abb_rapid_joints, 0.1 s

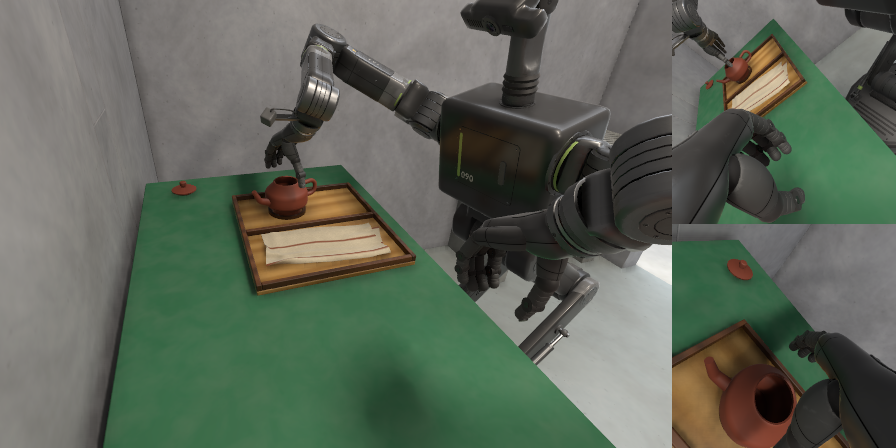R joints 137 44 -119 116 90 -107 144, 458 -284 108, 0 0 -100, 14 -99 0, 96, tips 15 -23 117, 21 117 117, 4 117 119, -12 118 115, -28 115 95. L joints 103 67 -66 96 129 -99 -59, 426 296 174, 0 0 -100, 18 98 0, 40, tips 15 -19 125, 21 -74 125, 4 -74 125, -13 -74 122, -28 -77 109. Torso joints 160. Base. Camera 788 481 466, -46 -73 -51, -86 51 4
T_ROB_R: MoveAbsJ [137.1,44.1,-119.3,115.7,90.0,-107.5,143.9], vmax, fine, tool0;
T_ROB_R: g_MoveTo 96.0;
T_ROB_R: Set_thumb [14.8,-22.9,117.1];
T_ROB_R: Set_index [21.2,116.6,117.5];
T_ROB_R: Set_middle [4.0,117.2,118.8];
T_ROB_R: Set_ring [-12.4,117.6,115.2];
T_ROB_R: Set_little [-28.4,114.6,94.6];
T_ROB_L: MoveAbsJ [103.0,66.8,-65.8,96.4,128.6,-98.8,-59.3], vmax, fine, tool0;
T_ROB_L: g_MoveTo 40.1;
T_ROB_L: Set_thumb [14.8,-19.1,124.6];
T_ROB_L: Set_index [21.1,-74.1,125.2];
T_ROB_L: Set_middle [3.9,-74.5,125.1];
T_ROB_L: Set_ring [-12.7,-74.3,121.8];
T_ROB_L: Set_little [-27.5,-77.2,109.1];
Set_torso [159.5];
Set_base [0.0,0.0,0.0];

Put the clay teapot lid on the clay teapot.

T_ROB_R: MoveAbsJ [141.4,43.1,-121.2,114.7,92.8,-107.1,142.0], vmax, fine, tool0;
T_ROB_R: Set_thumb [14.9,-22.8,116.5];
T_ROB_R: Set_index [21.4,117.1,116.9];
T_ROB_R: Set_middle [4.0,117.2,118.3];
T_ROB_R: Set_ring [-12.3,117.7,115.1];
T_ROB_R: Set_little [-28.3,114.8,94.7];
T_ROB_L: MoveAbsJ [103.1,66.8,-65.8,96.3,128.6,-98.9,-59.3], vmax, fine, tool0;
T_ROB_L: g_MoveTo 39.9;
T_ROB_L: Set_thumb [14.7,-19.1,124.5];
T_ROB_L: Set_middle [3.9,-74.8,124.9];
T_ROB_L: Set_ring [-12.7,-74.5,121.9];
T_ROB_L: Set_little [-27.3,-77.2,108.7];
Set_base [0.0,-0.1,0.0];
